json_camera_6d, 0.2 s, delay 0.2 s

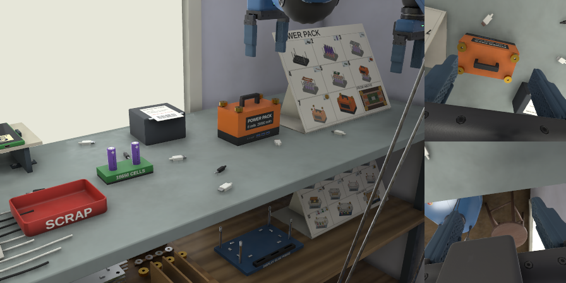R 526 -205 1176, 0 93 36, 78 -22 59, 94. L 132 -227 1067, 0 93 36, -78 22 -59, 94. Base. Camera 417, 0 -93 -36
{"right": {"position": [0.526, -0.205, 1.176], "rotation": [-0.629, -0.277, 0.726, 0.777, -0.225, 0.588], "gripper": 0.094}, "left": {"position": [0.132, -0.227, 1.067], "rotation": [0.629, 0.276, -0.727, -0.777, 0.223, -0.588], "gripper": 0.094}, "base": [0.000, 0.000, 0.000]}

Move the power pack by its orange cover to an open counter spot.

{"right": {"position": [0.527, -0.205, 1.174], "rotation": [-0.629, -0.278, 0.726, 0.777, -0.225, 0.588], "gripper": 0.094}, "left": {"position": [0.132, -0.227, 1.066], "rotation": [0.629, 0.278, -0.726, -0.777, 0.224, -0.588], "gripper": 0.094}, "base": [0.021, -0.012, -0.034]}
